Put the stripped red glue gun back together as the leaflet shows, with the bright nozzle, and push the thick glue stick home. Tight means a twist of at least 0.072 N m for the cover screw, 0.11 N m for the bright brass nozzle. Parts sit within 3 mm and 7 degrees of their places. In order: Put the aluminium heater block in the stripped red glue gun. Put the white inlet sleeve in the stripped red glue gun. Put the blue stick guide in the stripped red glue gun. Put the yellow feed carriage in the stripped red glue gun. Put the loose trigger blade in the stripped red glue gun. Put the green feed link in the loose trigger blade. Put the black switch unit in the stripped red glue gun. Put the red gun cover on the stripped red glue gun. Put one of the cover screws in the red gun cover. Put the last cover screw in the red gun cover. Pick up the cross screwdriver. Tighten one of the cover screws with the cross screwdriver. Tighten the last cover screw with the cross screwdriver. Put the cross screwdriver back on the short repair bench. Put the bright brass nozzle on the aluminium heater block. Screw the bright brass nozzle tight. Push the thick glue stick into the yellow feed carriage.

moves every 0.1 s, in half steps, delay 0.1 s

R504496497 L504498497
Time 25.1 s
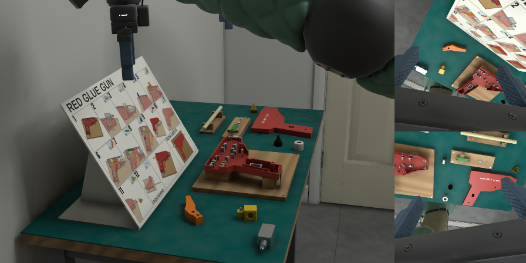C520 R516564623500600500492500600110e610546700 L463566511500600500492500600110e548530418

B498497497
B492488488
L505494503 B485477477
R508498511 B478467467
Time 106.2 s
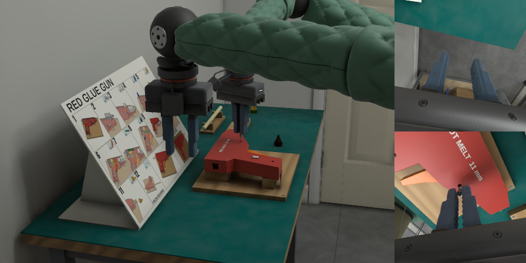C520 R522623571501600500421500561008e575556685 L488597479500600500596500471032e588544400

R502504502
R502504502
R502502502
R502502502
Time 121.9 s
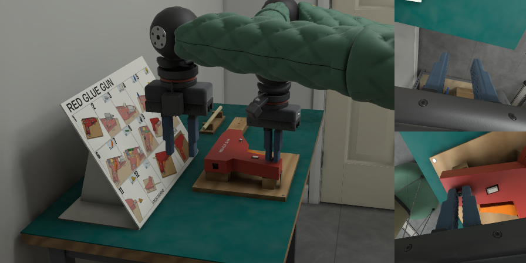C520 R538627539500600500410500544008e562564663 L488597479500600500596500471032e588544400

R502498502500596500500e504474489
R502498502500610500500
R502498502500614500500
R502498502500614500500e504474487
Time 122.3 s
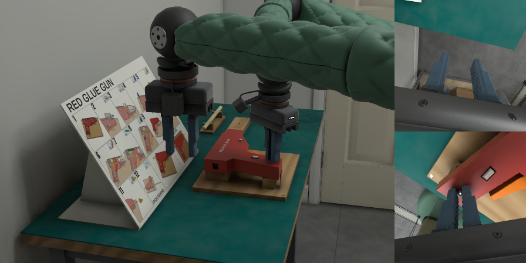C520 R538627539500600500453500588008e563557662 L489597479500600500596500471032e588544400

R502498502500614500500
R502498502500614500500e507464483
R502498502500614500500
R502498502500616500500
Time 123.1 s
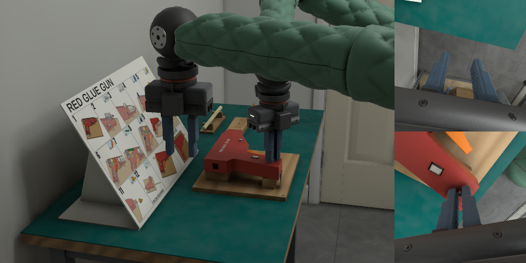C520 R538627539500600500593500537007e569540657 L489597479500600500596500471032e588544400

R500498502500616500500e515456469
R500498502500616500500
R500498502502616500500
R500498502502616502500e520452462
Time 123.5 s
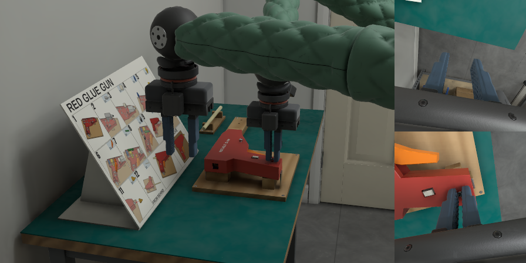C520 R538627539501600500590499456007e573529653 L489597479500600500596500471032e588544400

R500498502500616502500
R502498502500614502500e525448455
R502498502500614500500
R502498502502614500500
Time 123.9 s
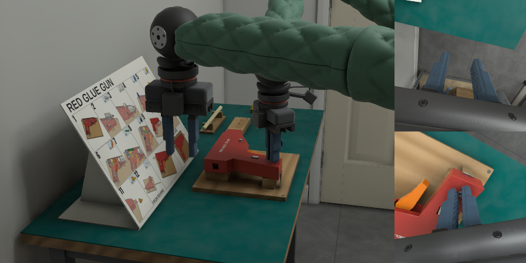C520 R538627539501600500527499404007e579517646 L489597479500600500596500471032e588544400

R502498502502616500500e530448438
R502498502502614502500
R502498502502614502500
R502498502500612502500
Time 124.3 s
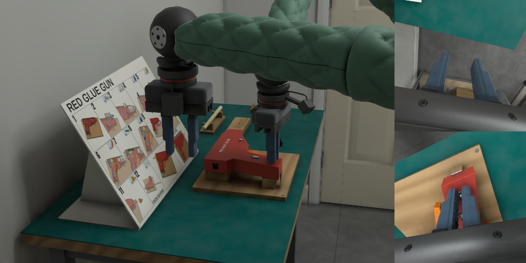C520 R538627539501600500446500416007e588504634 L489597479500600500596500471032e588544400

R502498502500612500500
R502498502500614500500
R502498502502608500500
R502498502502584502500
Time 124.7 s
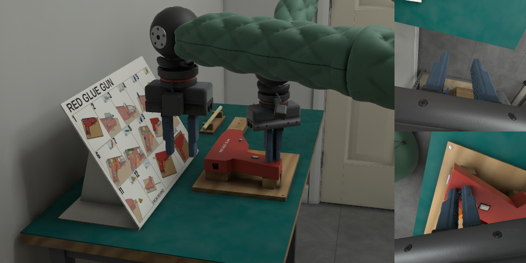C520 R538627539500600499400500493007e600491615 L489597479500600500596500471032e588544400

R502498502500556502500
R502498502500526500500
hold
hold
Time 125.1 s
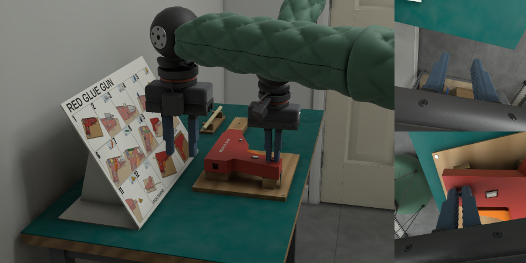C520 R538627539500600500404500528007e604489609 L489597479500600500596500471032e588544401

R502498502500500500500
hold
R502498502498500500513
hold
hold
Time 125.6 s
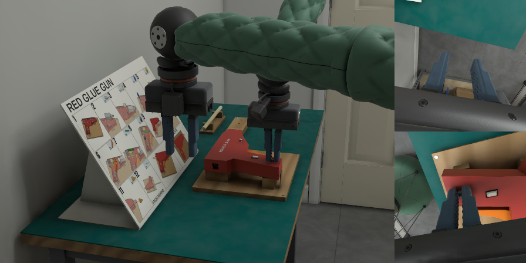C520 R538627539500600499404500529012e604489609 L489597479500600500596500471032e588544401

hold
R502494502
R503480504
R500466510500498500540
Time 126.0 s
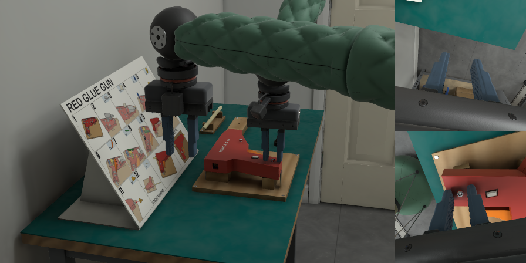C520 R538627539500600499404500529020e604489610 L488597479500600500596500471032e588544401

R492466534500492500500
R480478560500480500500
R465486591500454498500
R456494613499428496500
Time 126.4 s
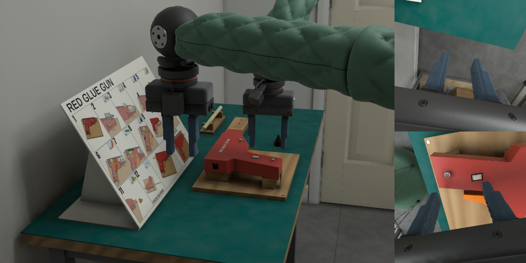C520 R535621547500600500402500518060e606487618 L489596479500600500596500471032e588544401

R450498622499414496500
R448502622499408496500
R447502619499406496500
R445504617501406496500
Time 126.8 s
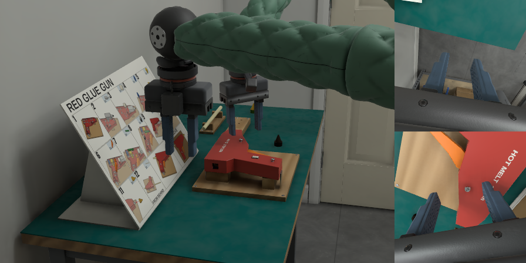C520 R524622573504600500410503456060e598499649 L488597479500600500596500471032e588544400

R441506618503406495500e457606619
R438506614504408497500e455634627
R434508615504408497500e465624607
R431510617504406497500e476594571
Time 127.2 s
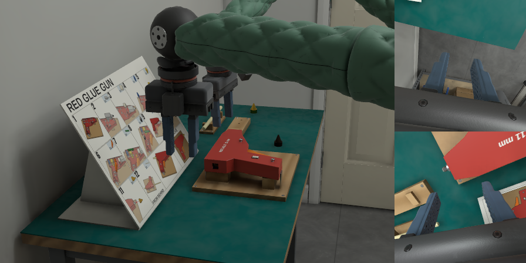C520 R510623597506600505459507409060e591519677 L489597479500600500596500471032e588544400

R427508610504406499500e481570544
R425508606504406499500e482564536
R420510605504406501500e480564528
R416514602504406501500e479562522
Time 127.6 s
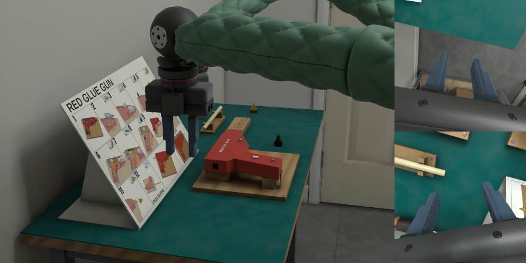C520 R492626624501599510534510406060e589538693 L489596479500600500596500471032e588544400

R411516596505406503500e475574520
R406516593505406503500e469610532
R409520584505416503500e466616524
R412524578503428504500
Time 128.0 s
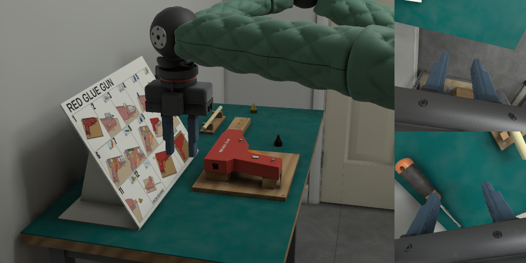C520 R475630641494599512580512441060e587550699 L488597479500600500596500471032e588544400

R430522553503452504500
R454518530501476504500
R479508510
R492500503500498502500
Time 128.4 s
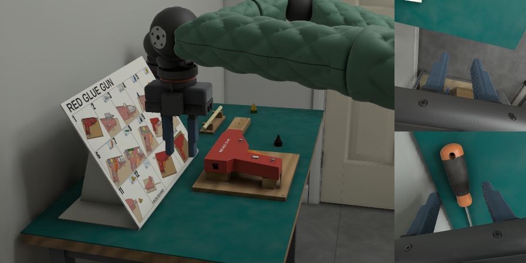C520 R462635652489599510593513467060e583563700 L488597479500600500596500471032e588544400

hold
hold
hold
hold
hold
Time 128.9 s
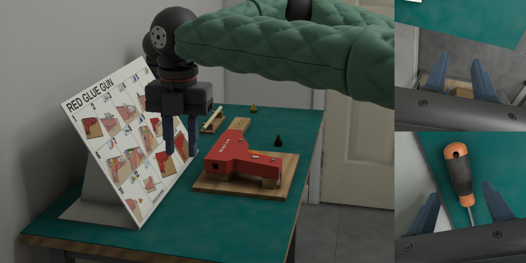C520 R461635652489599510593514467060e582563699 L488597479500600500596500471032e588544400

R502498500
hold
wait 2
R502512502500500500486
R502526502
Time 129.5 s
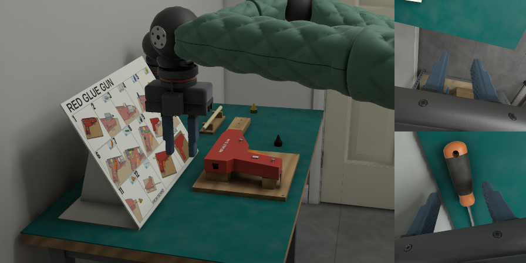C520 R461635651489599510593514467060e582563699 L488597479500600500596500471032e588544400

R502534502
R502530500
R504526499
R504520501
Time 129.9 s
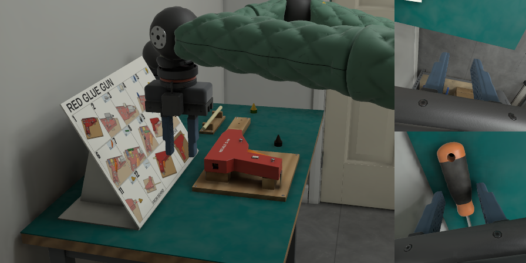C520 R461643651489599511593514467046e581566699 L488597479500600500596500471032e588544400

R502514502
R502506502
hold
R502500502500500500474
hold
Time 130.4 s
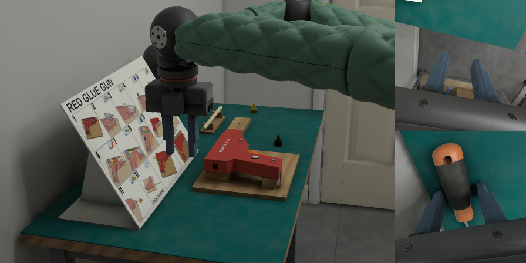C520 R462645651489599510593514467046e581568700 L489597479500600500596500471032e588544400

hold
hold
hold
hold
R502478502 L512492522500498498500
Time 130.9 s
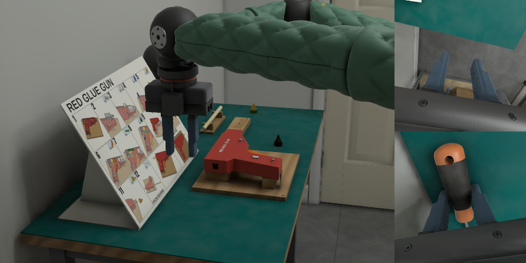C520 R462645651489599511593514467030e581568700 L488597479500600500596500471032e588544400

R504460499 L522488547499494494523
R511448492500498500500 L538476579496486487500
R523448482502492500500e498478490 L550468601494478477500e448452578
R543442464506474499500e505468493 L557460618495472468500e443446593
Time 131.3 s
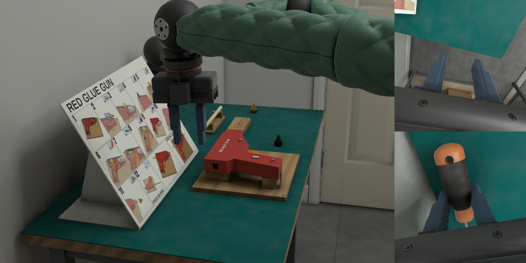C520 R463638650489599511594514468030e582565700 L494594491507600498597492479046e585541404

R562442447511456496500e509464494 L557458618496470464500e443454595
R574440433518442497500 L557458620498470464500e443464593
R579440426522432498500 L557458620500468464500e448470588
R581442425524426500500 L557456622502468465500e451476583
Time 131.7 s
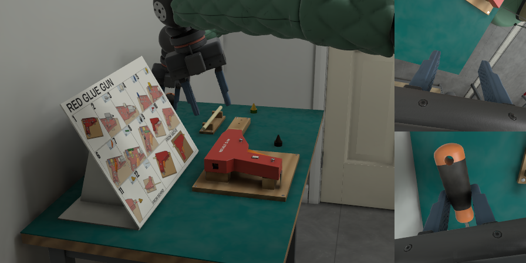C520 R476626638486598517599514504030e586555701 L505586516533595500595467500055e576530421

R579446428523426502500 L557458622504470465500e456484576
R580444421521426507500 L558458626508468464500e460488574
R580446421520428509500 L558458626508468464500
R580446420518428511500 L557460622511470468500
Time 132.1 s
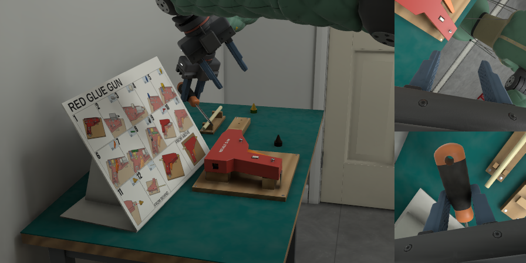C520 R492616622471593522582512556030e592545702 L517577542554583513581445520055e570524436

R577446418516426513500 L556468612511474472500
R577448416515426518500e522480510 L545482584509482480500
R579448414513426518500e524482512 L533494553504490489500
R580448411510428521500e523490516 L519500527
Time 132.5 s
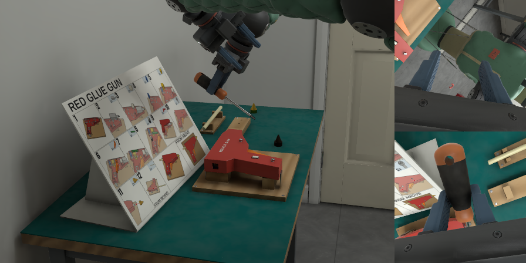C520 R508605605451586512540509591030e599538704 L527572563565572526566430528055e566523445

R580450409506428521500e522500521 L508500509
R580450409502426522500e520508523 L502498502
R582452409500426522500e518514523 L502498500
R582456411497434521500e511516518
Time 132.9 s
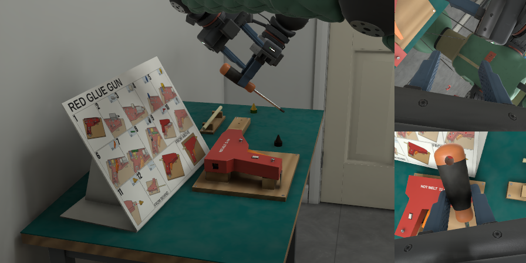C520 R525595586438577486486507599030e605536708 L529572565565571527565429528055e565522446

R577464418497446517500e502514510
R557480440497466509500e492510499
R534494462496486503500e487506494
R517500481498496500500
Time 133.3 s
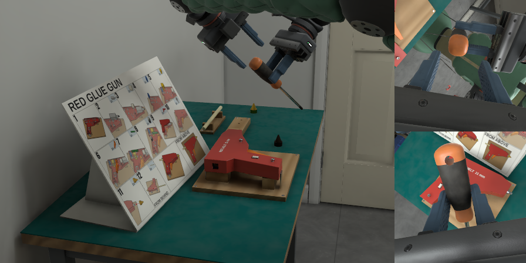C520 R540589570439570464454505589030e607536710 L529572565565571527565429528055e565523446

R509498492
hold
hold
hold
hold
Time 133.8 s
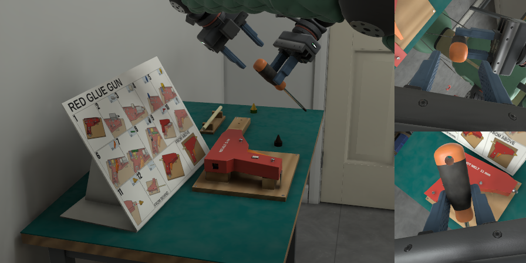C520 R540589570439570464454505589030e607536710 L529572565565571527565429528055e565523446

hold
L502498498
hold
L502498498
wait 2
L513512504
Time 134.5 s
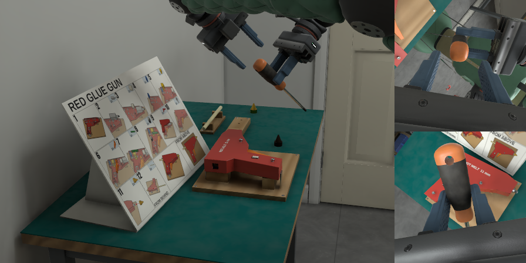C520 R540589570439570464454505589030e607536710 L529573565565571527565429528055e565523446

L524526508
L532534511500500502500
L533532513
L533530513
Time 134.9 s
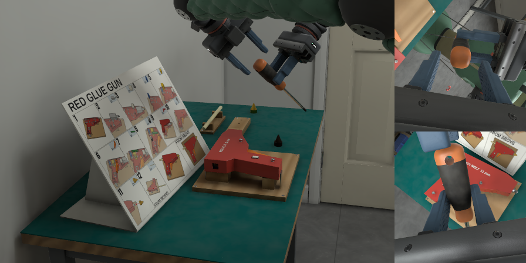C520 R540589570439570464454505589030e607536710 L532577566565571527565430528055e565524445

L528526511
R502498500 L517516507
hold
L504498499
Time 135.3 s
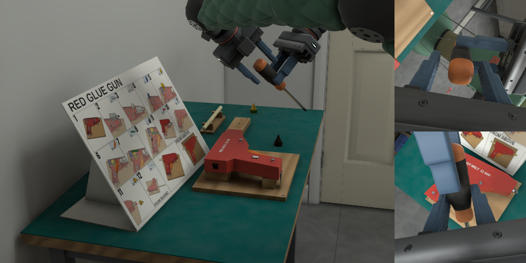C520 R540589570439570464454505589030e607536710 L538583569564571527566430528055e564524444

L504496499500500500461
hold
hold
hold
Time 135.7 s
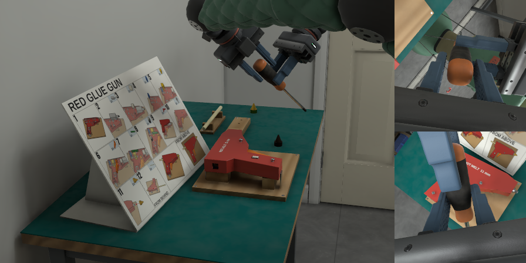C520 R540590570439570464454505589030e607536710 L538583568565571527566430528029e565524444

L502498500
hold
hold
R502496500500500500520
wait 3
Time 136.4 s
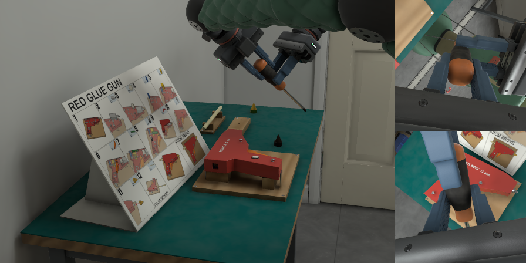C520 R540589570439571464454505589046e607536710 L538584569565571527566430528028e564524444

hold
hold
R509492503
R520480509
R533462517
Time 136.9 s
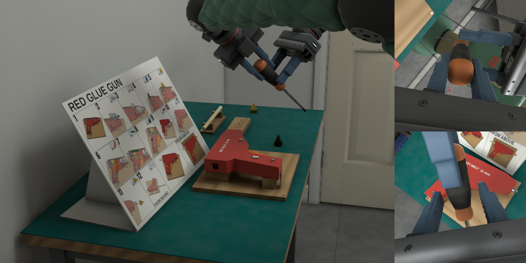C520 R541589570439571464454505589050e607536710 L538584568564571527566430528028e564524444

R547446525
R547446526 L498496500499504504500
R538456522e536494522 L492496501496512513500
R525472514e523498514 L482494501492526526500
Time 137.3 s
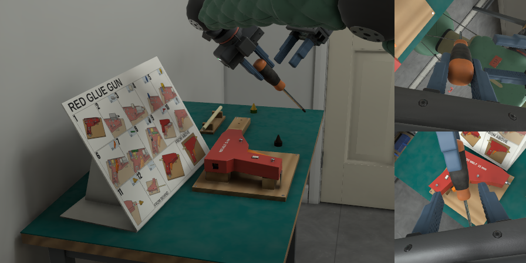C520 R550579575439570464454505589050e615533715 L537583569563573525568432527028e564524445

R511486506e507504507 L475492498489542540500e498464561
R504494501e498506502 L469490499490552550500e504458562
L466486502494558558500
L464484502500558559500
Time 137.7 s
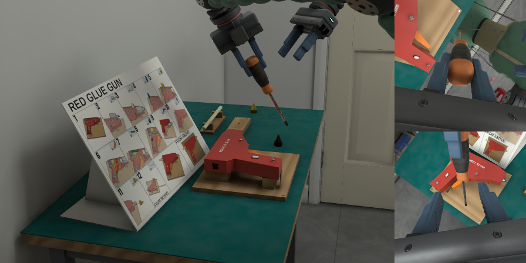C520 R552576577439570464454505589050e620532717 L531582569543590503590457506028e566517454

L464482504506556558500
L470486503510546547500
L476490504510534533500
L484494503505520519500
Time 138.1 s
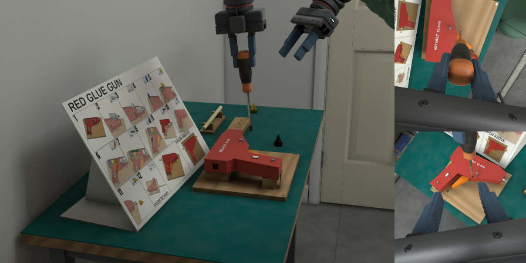C520 R552576576439570464454505589050e620532717 L523580570504600499594496467028e570511455

L494498501
L500498500501502504500
hold
hold
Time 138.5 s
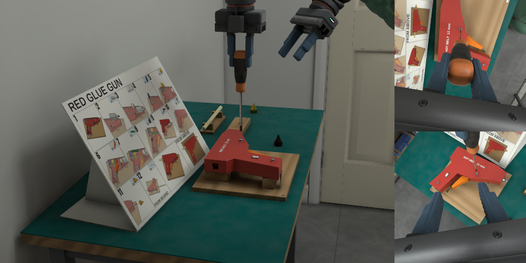C520 R552576577439571464454505589050e620532717 L522580571500600499593500464028e571511454

hold
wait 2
R501498496
hold
hold
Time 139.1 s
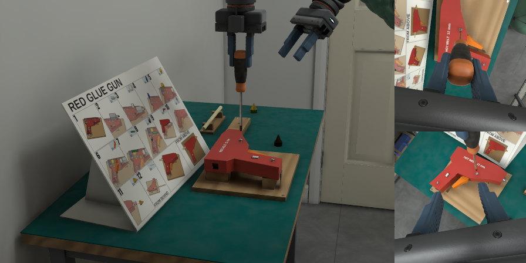C520 R552576576439571464454505589050e619532716 L522580571500600500593500464028e571511454

hold
L504506499
L504516499502500502500
L502520500
L502518498
